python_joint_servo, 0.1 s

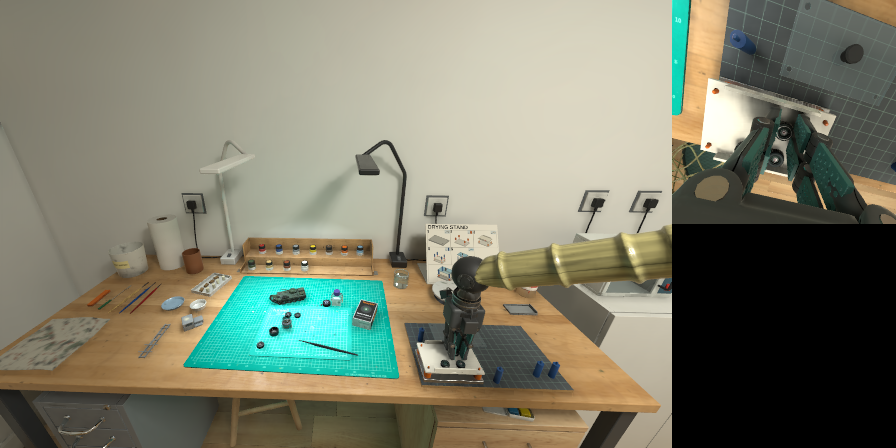R joints 146 57 17 118 -73 -60 49, 610 -421 68, -1 -1 -100, -20 -98 1, 19. Torso joints 521. Base. Camera 141 -16 647, 91 -15 -38, -16 -99 0
arm.servo_j([2.556, 0.989, 0.288, 2.063, -1.279, -1.048, 0.863])
arm.gripper.move(0.019)
torso.move(0.521)
base.move(0.000, 0.000, 0.000)

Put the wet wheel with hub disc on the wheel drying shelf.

arm.servo_j([2.555, 0.989, 0.286, 2.062, -1.279, -1.046, 0.871])
arm.gripper.move(0.029)
